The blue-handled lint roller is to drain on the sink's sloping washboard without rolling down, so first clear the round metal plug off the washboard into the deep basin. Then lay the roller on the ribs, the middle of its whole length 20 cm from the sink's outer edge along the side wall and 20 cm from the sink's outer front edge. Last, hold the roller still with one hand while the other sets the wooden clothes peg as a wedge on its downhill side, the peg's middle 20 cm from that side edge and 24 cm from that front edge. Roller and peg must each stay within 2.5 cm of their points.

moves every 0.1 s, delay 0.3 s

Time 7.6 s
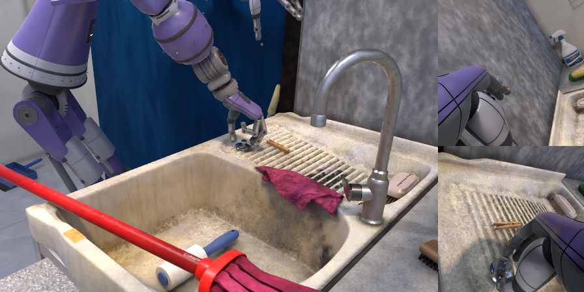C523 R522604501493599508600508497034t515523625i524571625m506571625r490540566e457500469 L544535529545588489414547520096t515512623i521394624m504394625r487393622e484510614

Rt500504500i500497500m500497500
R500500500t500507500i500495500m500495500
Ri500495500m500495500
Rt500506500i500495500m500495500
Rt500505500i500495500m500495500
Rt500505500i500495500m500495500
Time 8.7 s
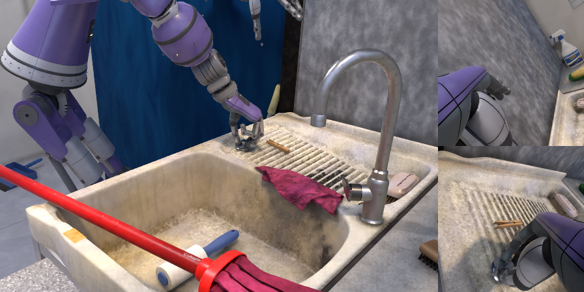C523 R522605501493599508600507496012t515534625i524561626m506561626r490540566e457501469 L544534529545588489414547520096t515512623i521394624m504394625r487393622e484510614

Rt501513495i498494497m500496497r500500497
Rm500497498
Rm500496498r500500497
Rr500500497
hold
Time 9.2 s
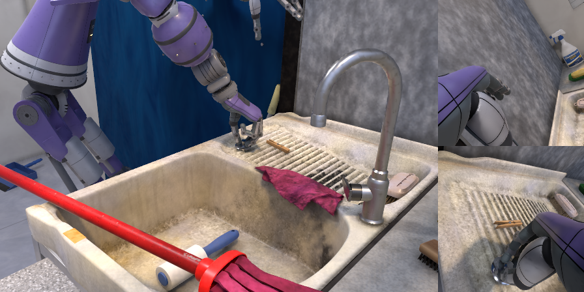C523 R522605501493599508600507496007t515536624i524558625m506558625r490540565e457501469 L544535529545588489414547520096t515512623i521394624m504394625r487393622e484510614

Rm500495498r500500497
R500497500 L500499500
R498483498t502513496i499494498r500501497 L503493497e500491497
R495469493e490473494 L506486494e500481495
R494462481500502500500i499493498r500501498 L506484493e500479493
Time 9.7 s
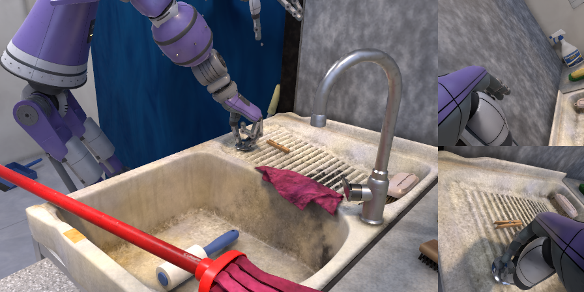C523 R522605501493599508600507496007t515536624i524558625m506558625r490540560e457501469 L544534529545588489414547520096t515512623i521394624m504394625r487393622e484510614

R493465470499505500500t502514496m499494498r500501498 L504489495e500485494
R495476459498508500500t502515495i498492497m499493497 L503493498
R496487451498511500500r500501499
R497494447498512500500r500501500
R498495446498512499500r500501500
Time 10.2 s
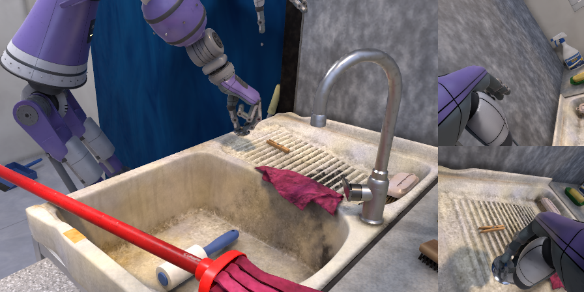C523 R520590493494600508600506493006t515537624i524558625m506558625r490542557e450489465 L546529527545588489414547520096t515512623i521394624m504394625r487393622e484502611

R498495446498512499500
R498495446498511499500
R498495446497511500500
R498496446497512500500e505493504
R498496448498512499500e508495505
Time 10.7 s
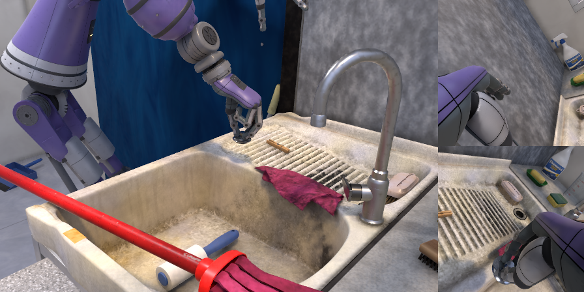C523 R518586466497600506596505472006t515537624i524558625m505558625r490543556e442486460 L547528527545588489414547520096t515512623i521394624m504394625r487393622e484502611

R498495447498511499500e507501503
R498496447497511499500
R499495449498511499500
R498496455498510500500
R498497464498508500500
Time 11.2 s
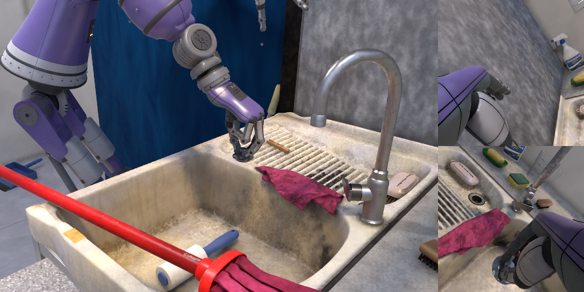C523 R517583437499600503588503453006t515537624i524558625m505558625r490543556e443484462 L547528527545588489414547520096t515512623i521394624m504394625r487393622e484502611

R499498479
R500500492
R501500499
hold
hold
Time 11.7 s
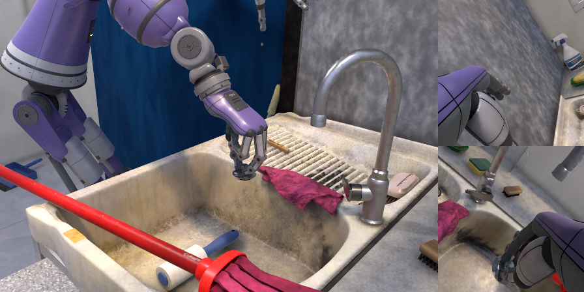C523 R516582416499600500580501440006t515537624i524558625m505558625r490543556e441493459 L547528527545588489414547520096t515512623i521394624m504394625r487393622e484502611

hold
hold
R501500500t501514495
hold
R500500500500501500500
hold
